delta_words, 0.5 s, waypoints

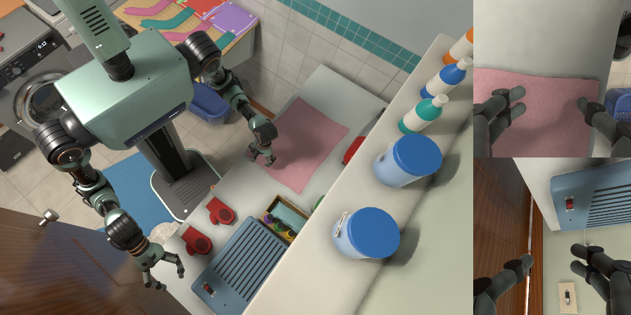R -208 939 -44, 49 64 -59, 76 0 64, 45, tips 0 -32 145, 12 31 146, -12 30 146. L 109 1133 449, 1 100 0, -77 1 64, 62, tips 0 39 146, 12 -40 147, -12 -40 147. Base. Camera 2033, 0 93 37, 100 0 0

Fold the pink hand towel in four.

R right 0 tipaway 0 open 1t500500500i500500500m500501500 L left 16 down 4 away 14 tipaway 0 close 18t500491500i500511500m500511500 B500500500
